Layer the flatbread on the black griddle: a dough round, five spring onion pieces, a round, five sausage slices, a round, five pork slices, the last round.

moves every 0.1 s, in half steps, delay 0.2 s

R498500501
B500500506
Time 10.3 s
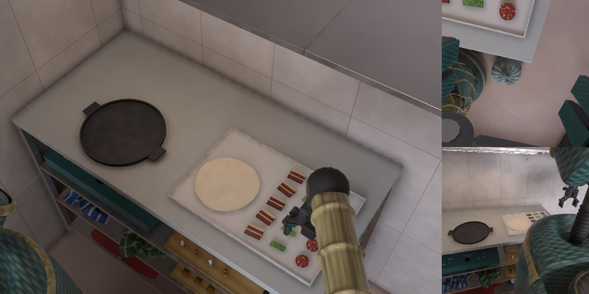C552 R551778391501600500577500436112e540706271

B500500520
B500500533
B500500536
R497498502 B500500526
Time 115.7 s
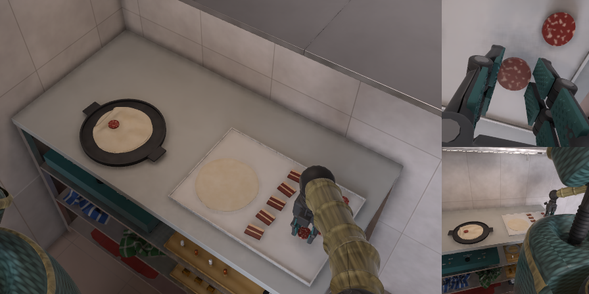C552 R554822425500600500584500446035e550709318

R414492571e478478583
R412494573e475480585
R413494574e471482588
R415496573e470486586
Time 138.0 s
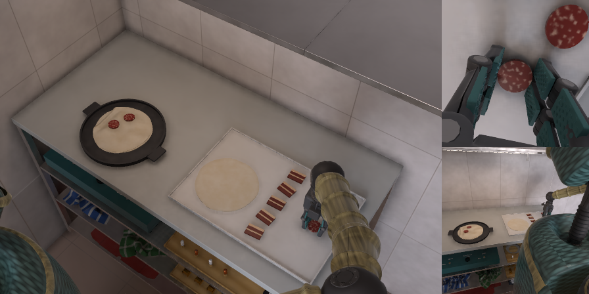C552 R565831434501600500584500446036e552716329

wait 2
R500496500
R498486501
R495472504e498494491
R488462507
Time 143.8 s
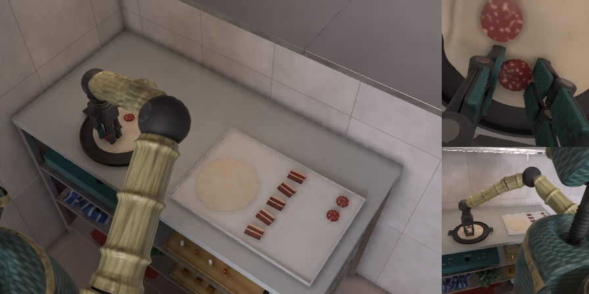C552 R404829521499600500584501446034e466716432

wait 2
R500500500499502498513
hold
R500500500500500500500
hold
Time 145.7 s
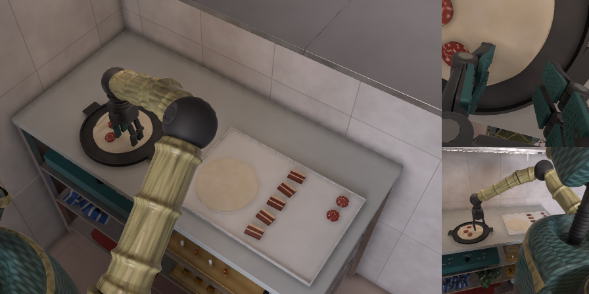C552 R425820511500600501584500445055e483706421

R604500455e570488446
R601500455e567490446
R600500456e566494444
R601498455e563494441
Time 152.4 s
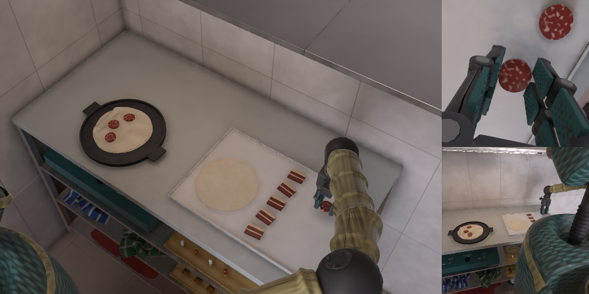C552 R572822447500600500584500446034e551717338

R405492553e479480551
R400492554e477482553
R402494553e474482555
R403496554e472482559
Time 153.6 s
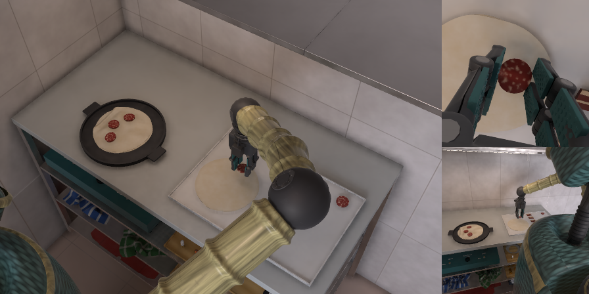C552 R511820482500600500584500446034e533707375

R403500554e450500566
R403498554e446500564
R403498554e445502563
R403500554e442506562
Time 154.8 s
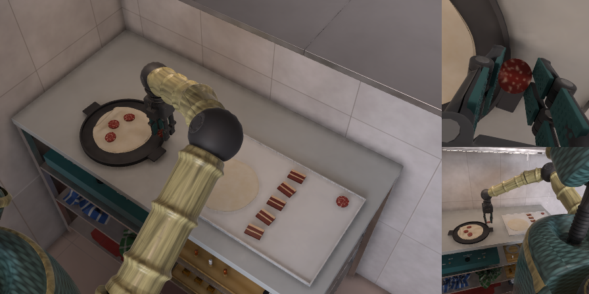C552 R447820518500600499584500446034e494711417

R426524542
R448536527
R475536514
R494528505
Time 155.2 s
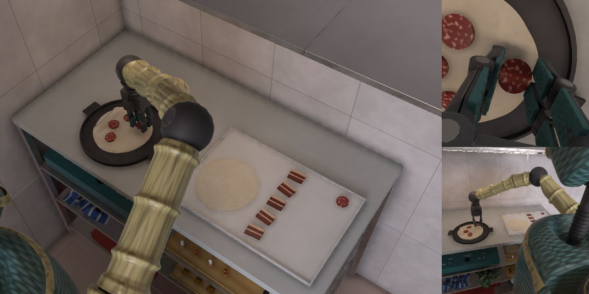C552 R429824528500600499584499445034e479717428

R500514500
hold
hold
hold
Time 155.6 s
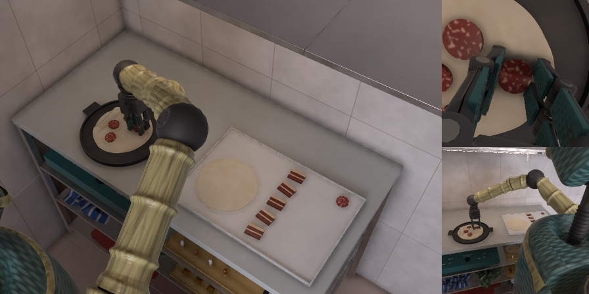C552 R427829529500600500584500445034e475721431

hold
hold
R502502499
hold
hold
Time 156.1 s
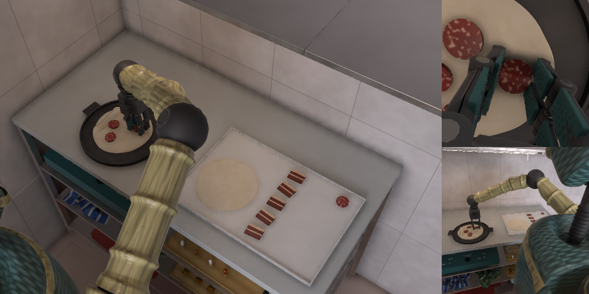C552 R427829529500600500584500445034e475721431

hold
hold
R499500498500500500512
hold
hold
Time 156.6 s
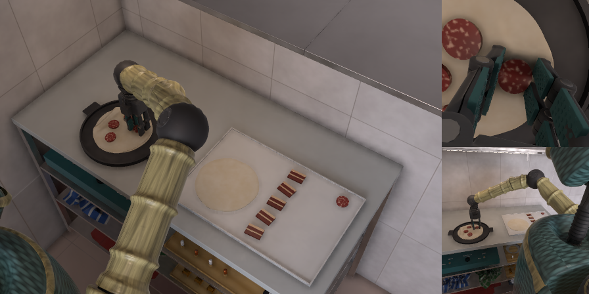C552 R427829529500600500584500445034e476721431

hold
hold
hold
hold
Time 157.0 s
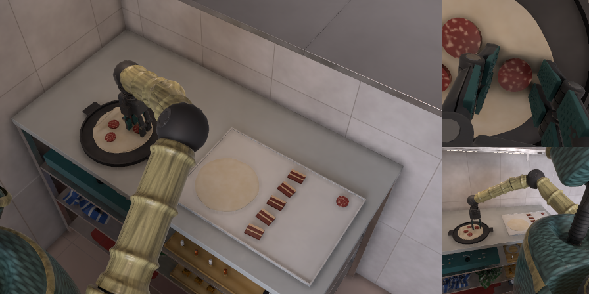C552 R427829529500600500584500445046e476721431

R504480499
R515460493e516478485
R544456479e541470471
R576466464500500500509e562468460
R596482457e572472452
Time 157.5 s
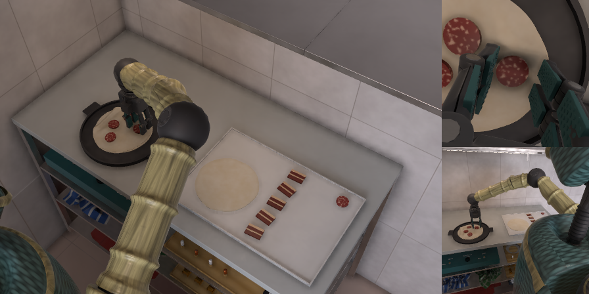C552 R428825529500600500584500445046e477718429

R601492455e573480451
R600498453e572484450
R600498453e569486449
R601500455e567490449
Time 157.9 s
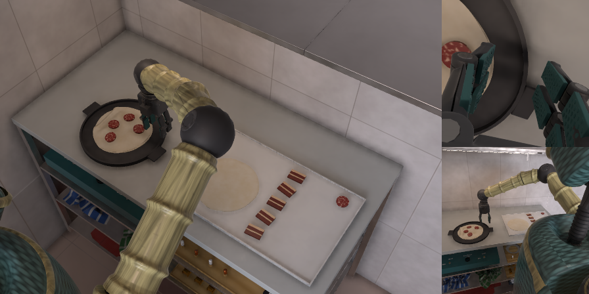C552 R447820520500600501584500445055e492712419

R601500455e565494447
R599500454e561494445
R600500453e559496445
R600500453e557498443
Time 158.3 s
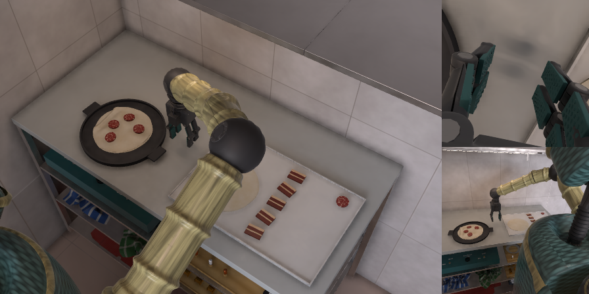C552 R470820510500600501584500445055e507710408

R599500454e555500443
R600498456e552500443
R599498454e549502442
R600500453e549506442
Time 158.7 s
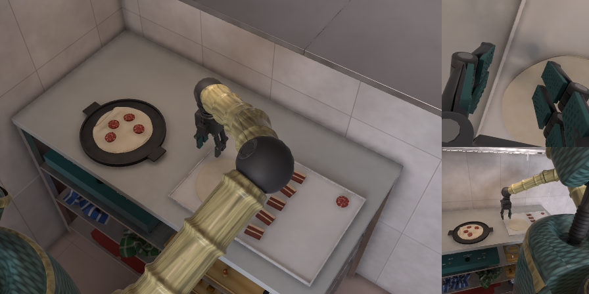C552 R492820499500600500584500445055e520709395

R600500453
R600500456500500500500
R600500456e542512443
R600500453e542516443
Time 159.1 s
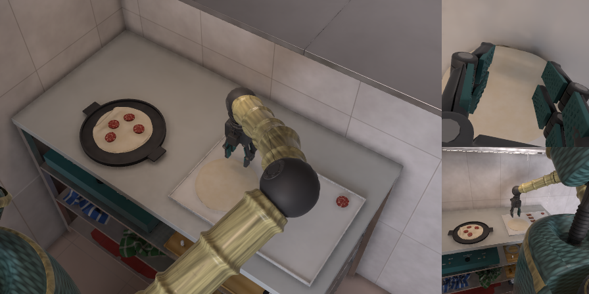C552 R514820489500600500584500445055e530710382

R600500453e536514445
R599500454e531514448
R597498456e531516451
R599498454e529516452
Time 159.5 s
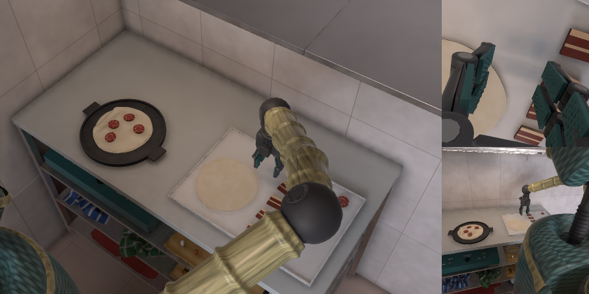C552 R536820479500600500584500445055e539713369

R600500453e526516455
R600502456e523520457
R600500456e521520461
R597502456e520520464
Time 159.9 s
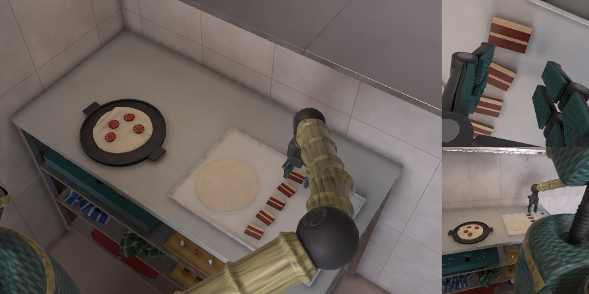C552 R558820469500600500584500445055e546716358

R593504457500500500500e518520471
R579512465e514522479
R560520474e511524489
R533524484
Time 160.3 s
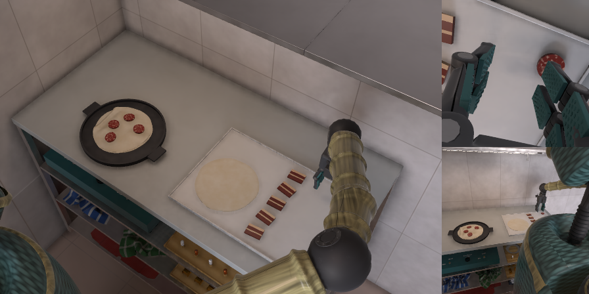C552 R580821459499600500584501445055e550721350

R512524493
R500512500
hold
R498498501
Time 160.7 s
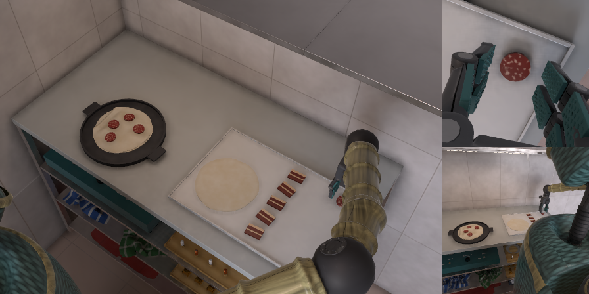C552 R589826455499600500584501445055e552725348

hold
hold
hold
R497498502
hold
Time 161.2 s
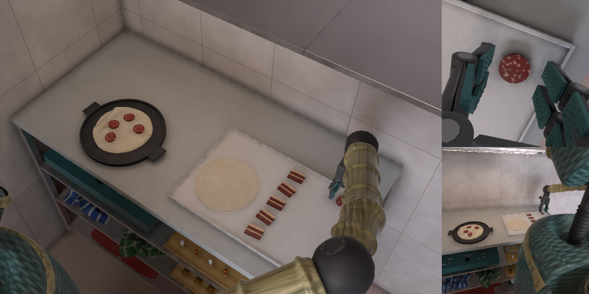C552 R589827455500600500584500445055e552725349

hold
hold
R498508501
R498518501
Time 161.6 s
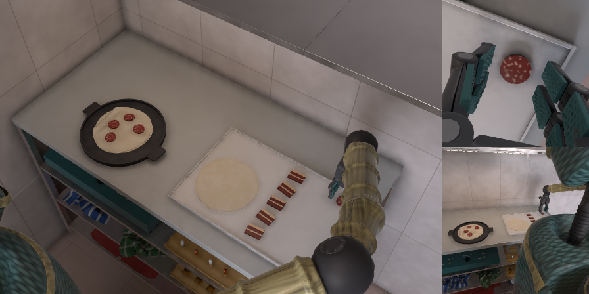C552 R588826455500600500584500445055e552725349

R500522500
R499520498500500500490
R499514498
R500508500
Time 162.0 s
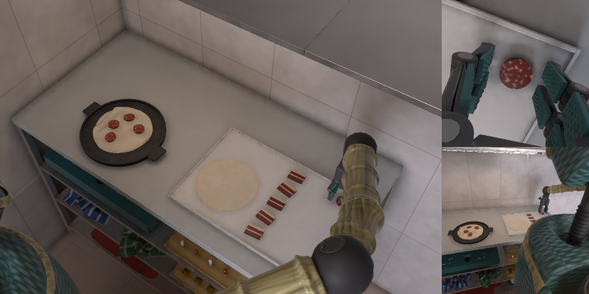C552 R588830456500600500584500445055e552727350

R498504501500500500490
hold
hold
hold
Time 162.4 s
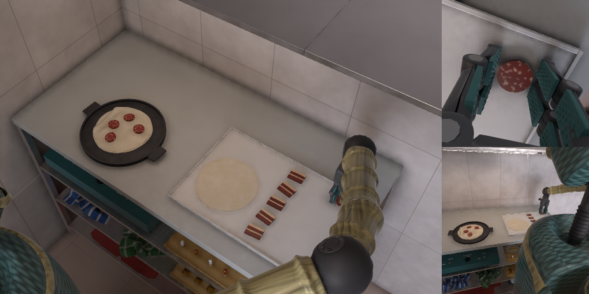C552 R589831455500600500584500445036e552727350

R498504501
R498496501
R498486501
R494472502e500492493
R486462505e498488491
R478464507
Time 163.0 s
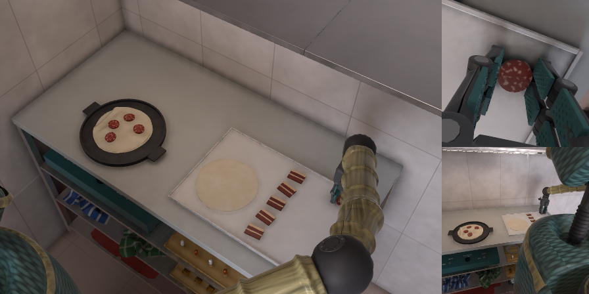C552 R588830456500600500584500445035e552726350

R473470511
R482482509
hold
hold
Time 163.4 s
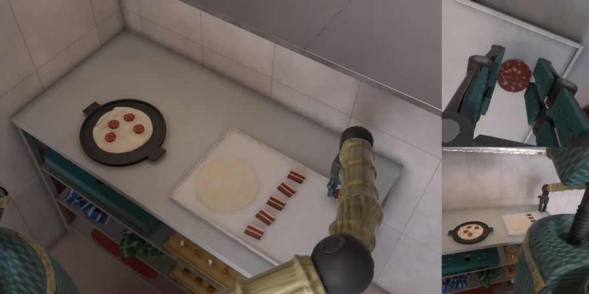C552 R584823457500600500584500445035e551723349

hold
hold
hold
hold
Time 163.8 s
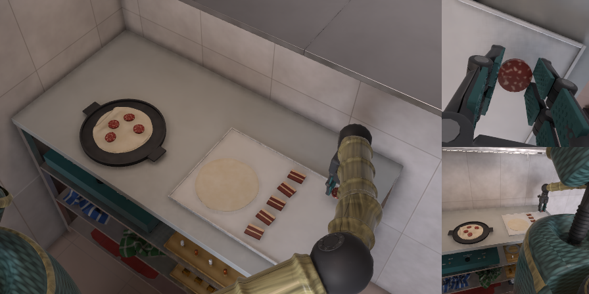C552 R584823457500600500584500445035e551723349

R479498506
R455496514
R431492525e489482516
R412490533e486480521
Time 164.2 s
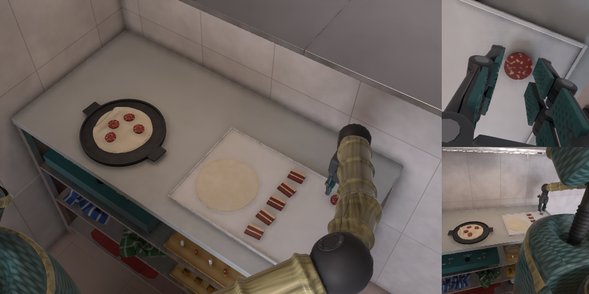C552 R582823458500600500584500445035e550722349

R401492536e482476529
R398494535e480476533
R397494536e478478537
R397494536e476480538
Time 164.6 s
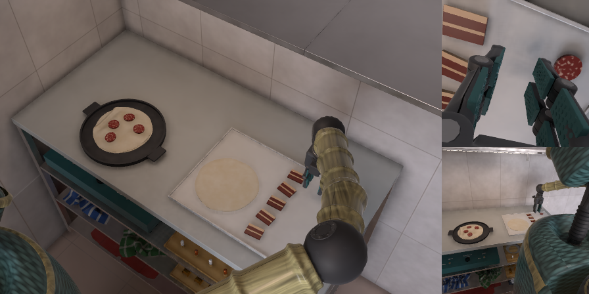C552 R565821464500600500584500445035e547717354

R397496536e474480542
R398496535e473482544
R398498535e471484545
R397498536500500500500e468486550
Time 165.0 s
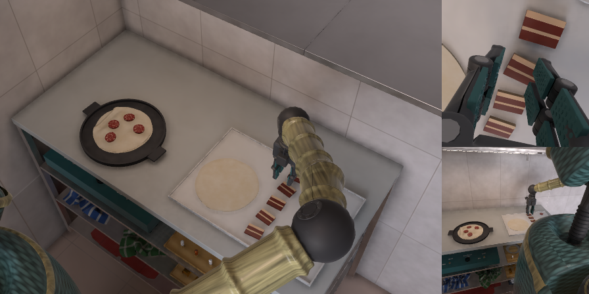C552 R542820472500600500584500445035e542712363

R397500536e465486552
R398500535e463488554
R400498537e462488552
R400498537e459490554
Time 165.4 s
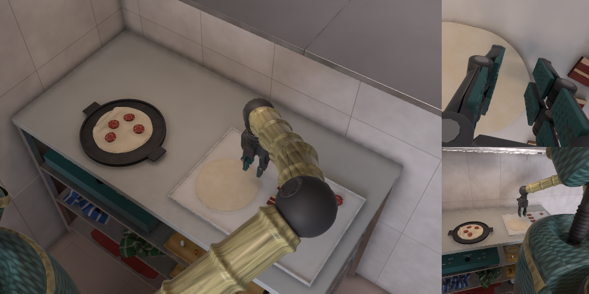C552 R520820480500600500584500445035e535709373

R398500535e457492556
R397500536e454492555
R397500536e451494555
R400500537e449496555
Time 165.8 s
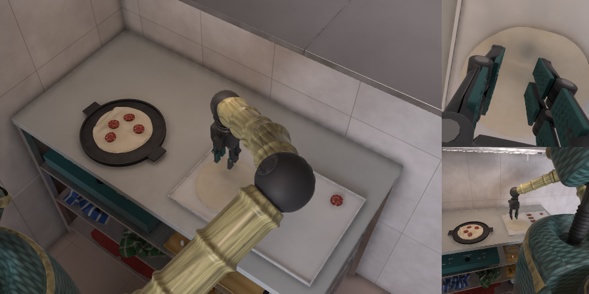C552 R498820488500600500584500445035e525706385

R400498537e445498557
R400498537e446498554
R398500535e443502554
R398500535e441502551
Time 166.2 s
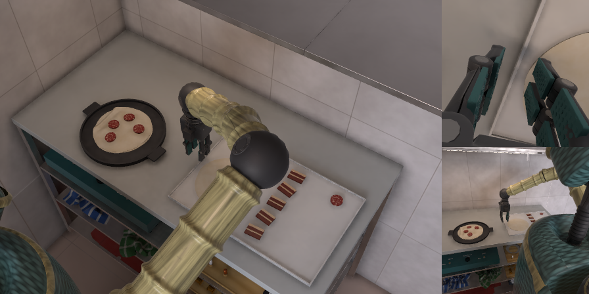C552 R475820497500600500584500445035e514705398

R398500535e438504550
R400498537500500500500e436508552
R400500537e435510550
R400502537e433510547
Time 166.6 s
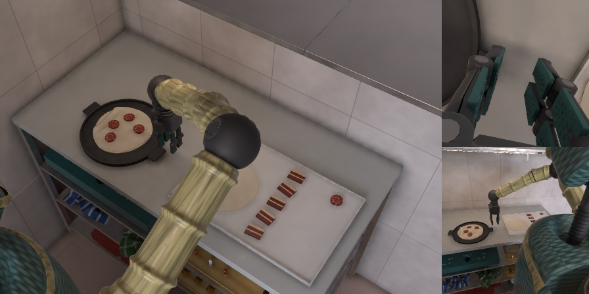C552 R453820505500600500584500445035e501705410

R401506536e431514545
R407510533e434518543
R427524526e448524537
R449534519e465528530
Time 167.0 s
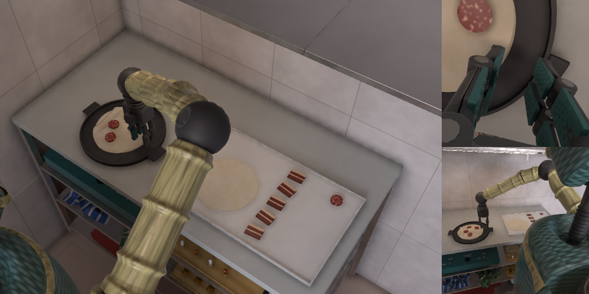C552 R431821513500600499584500445035e485708420

R475536509
R492526503
R500514497
hold
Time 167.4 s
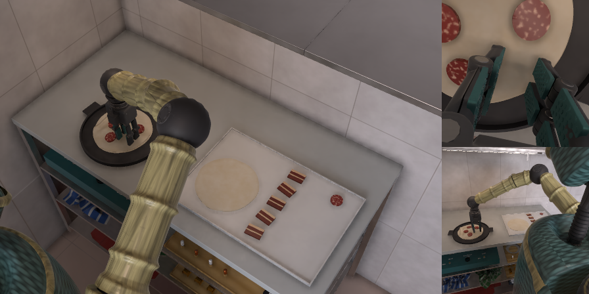C552 R419827517500600499584500445035e477713427

hold
R500500500
hold
hold
R502500499
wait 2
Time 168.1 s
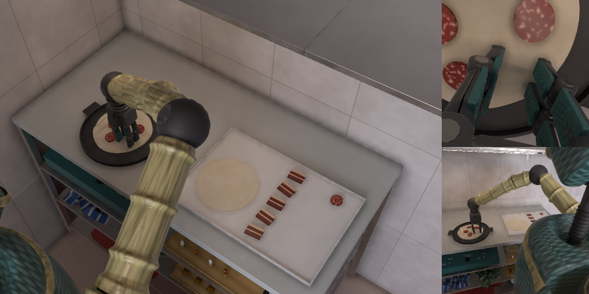C552 R419829517500600500584500446035e477714428

R500500500
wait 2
R500480500
R508460497
R542456483e535472470
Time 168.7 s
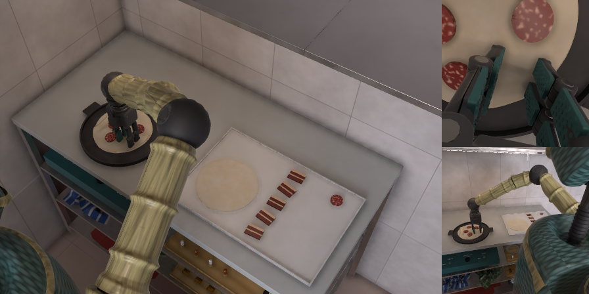C552 R419829517500600500584500445035e477714428

R580468469500500500520e566474457
R603482464e576478452
R605492462e573484451
R602498462e571490451
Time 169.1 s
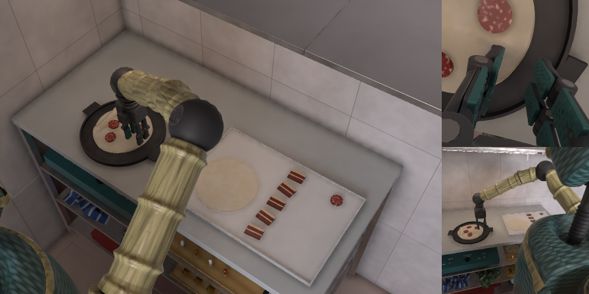C552 R431821512500600500584500445041e484708421

R602498462e568492450
R604500461e567494449
R602500462e563496447
R600500463e560498447
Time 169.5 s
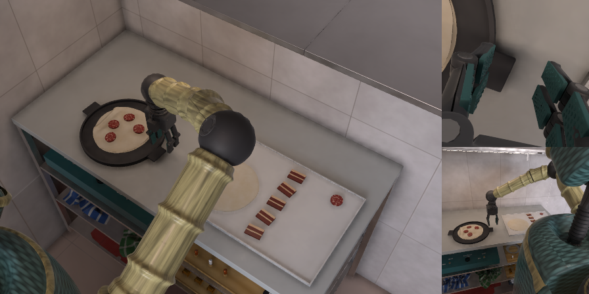C552 R454820504500600500584500446055e500705410

R602500462e559500445
R603500464e557502443
R603498464e555502443
R602500462e553506444
